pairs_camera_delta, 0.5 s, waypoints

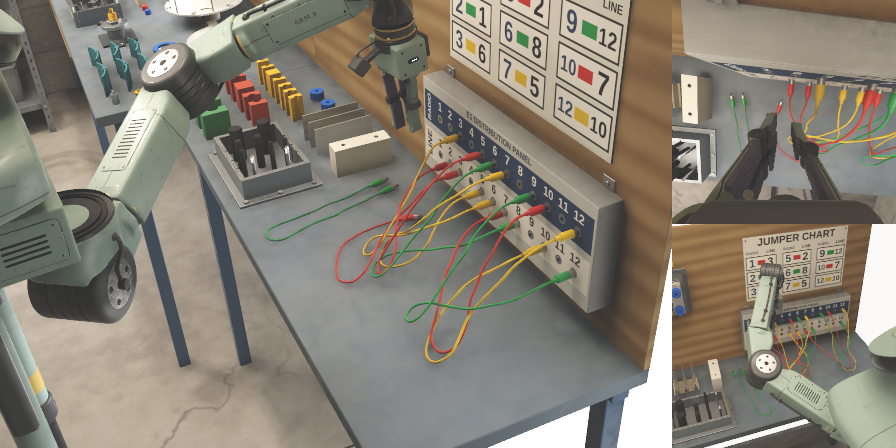R 121 -174 1334, 19 78 60, 47 46 -75, 18. Base. Camera 829, -9 -82 -56

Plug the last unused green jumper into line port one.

position x=-55 y=-10 z=+101 rotation rx=+0.0 ry=-3.5 rz=-2.8 | base forward=+0 left=+0 turn_left=+0.0
